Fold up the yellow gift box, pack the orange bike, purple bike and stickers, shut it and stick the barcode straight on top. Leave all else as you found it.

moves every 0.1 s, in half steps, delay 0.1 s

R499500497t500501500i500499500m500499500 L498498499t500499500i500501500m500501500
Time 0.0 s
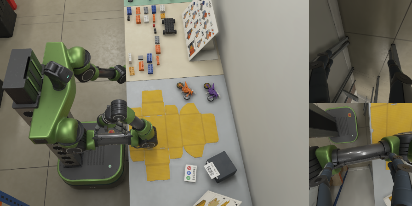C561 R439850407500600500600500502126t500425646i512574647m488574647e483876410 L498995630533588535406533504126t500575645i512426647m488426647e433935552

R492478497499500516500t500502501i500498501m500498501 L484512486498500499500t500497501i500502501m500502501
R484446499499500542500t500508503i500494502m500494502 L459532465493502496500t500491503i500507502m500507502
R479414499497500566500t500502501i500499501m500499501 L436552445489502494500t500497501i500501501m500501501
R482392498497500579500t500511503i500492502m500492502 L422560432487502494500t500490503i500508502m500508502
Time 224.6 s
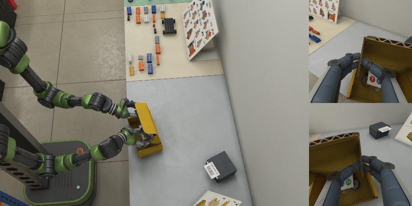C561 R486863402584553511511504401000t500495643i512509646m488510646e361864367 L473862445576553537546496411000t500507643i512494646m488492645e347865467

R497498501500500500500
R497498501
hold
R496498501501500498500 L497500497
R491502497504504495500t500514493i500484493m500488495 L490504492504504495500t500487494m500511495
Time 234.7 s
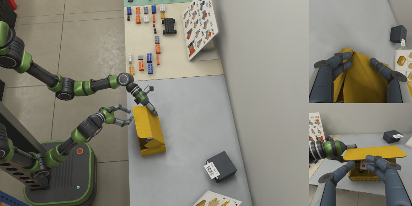C561 R462845427586547521523500403025t500478645i512521647m488521646e352865370 L492876448553579468539444427042t500531646i512471646m488473646e371857475

R510484501 Lt500501500m500470501
R512492502
R520498503500502500500i500501500 Lm500470501
R532502504500504500500 Lm500469501
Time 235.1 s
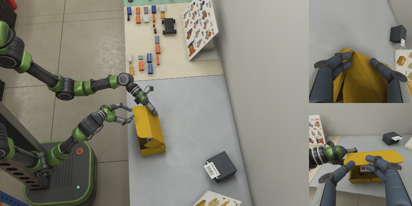C561 R464842427586547520523500403025t500478645i512521646m488521646e355865371 L492876448553579468539444427043t500531646i512471646m488472646e371857475

R536508506
R536514506500504500500
R528518505500504500500 Lm500469500
R520516504 Lm500468500
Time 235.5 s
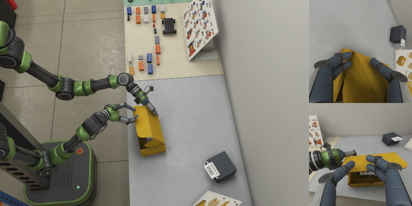C561 R470844428586547518521500402025t500478645i512521646m488521646e358864372 L492876448553579468539444427043t500531646i512471646m488472646e371857475

R504518501 Lt500499499
R486524497 Lt500499500
R474532496m500500501
R468534496
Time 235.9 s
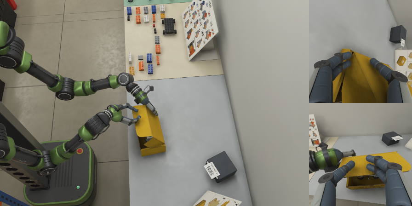C561 R471846428587547517520500402025t500478645i512521646m488521646e358864372 L492876448553579468539444427043t500531645i512471646m488470646e371857475

R466538495m500501501
R468540496
R470538494 L493508502
R474536496 L491498501m500470501
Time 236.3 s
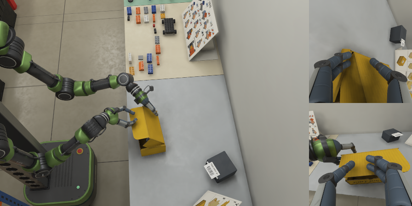C561 R465853427587547517520500402026t500478645i512521646m488521647e349866369 L492876448553579468539444427043t500531645i512471646m488470646e371857475

R480528496 L489492501
R486520497 L489492501500502500500
R490512499m500500499 L478496497500504500500m500478499
L465500490500508500500m500483499
